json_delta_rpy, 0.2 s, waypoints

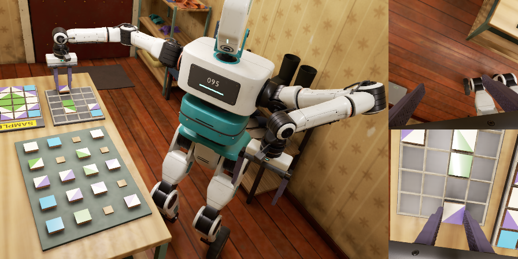R 171 -737 46, 0 0 -100, 83 -56 0, 45. L 374 304 216, 0 0 -100, 0 -100 0, 128. Base. Camera 1168 379 971, -74 -30 -60, -49 86 17

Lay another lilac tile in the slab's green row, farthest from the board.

{"right": {"position": {"x": 0.0, "y": 0.0, "z": -10.0}, "rotation": {"roll": 0.0, "pitch": 0.0, "yaw": -0.1}, "grip": 0.27}, "left": {"position": {"x": 0.0, "y": -0.1, "z": 0.0}}}
